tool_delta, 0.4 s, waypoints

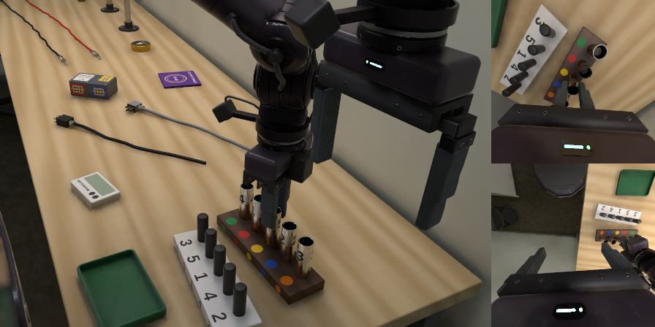R 118 226 359, 0 100 0, -60 0 80, 110. L 60 433 579, 0 100 0, 53 0 85, 21. Camera 510, 2 52 86, 100 -4 0

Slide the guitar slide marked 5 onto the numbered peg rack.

R500500500500500500500 L503495434500500500479
